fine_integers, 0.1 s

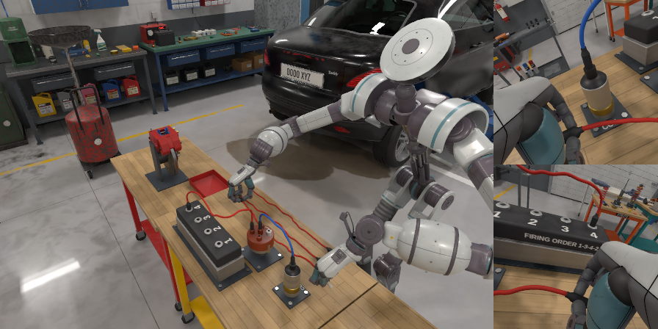R 726 -234 103, 7 24 -97, 99 -16 3, 0, tips 23 43 132, 27 70 134, 9 56 78. L 640 271 89, 1 -18 -98, -99 -17 2, 2, tips 23 -42 132, 27 -74 134, 9 -56 78. Base. Camera 1147 843 1009, -33 -78 -52, -91 41 -4
72626,-23382,10263,-22730,-19359,-3103,0,2310,4343,13174,2734,7043,13414,874,5617,7830,63983,27134,8930,22942,-19319,1908,246,2281,-4198,13185,2690,-7358,13403,869,-5611,7837,0,0,0

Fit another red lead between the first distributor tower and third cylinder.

72451,-21123,12014,-23512,-17501,-4391,0,2809,6628,11858,3231,4766,11935,876,5553,7887,64222,27454,10251,22525,-18907,2716,0,2767,-6573,11934,3200,-5098,12088,872,-5546,7894,2,-12,2
